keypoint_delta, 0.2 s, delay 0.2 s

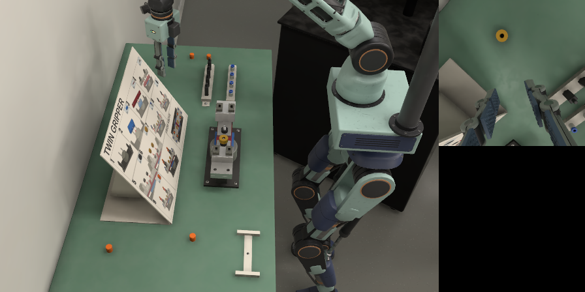R -151 1005 1293, 1 100 -1, 52 0 86, 42. Base. Camera 1144, 1 73 69, 100 -1 0

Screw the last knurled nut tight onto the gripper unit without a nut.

R445538534515501494480501509 B500500500
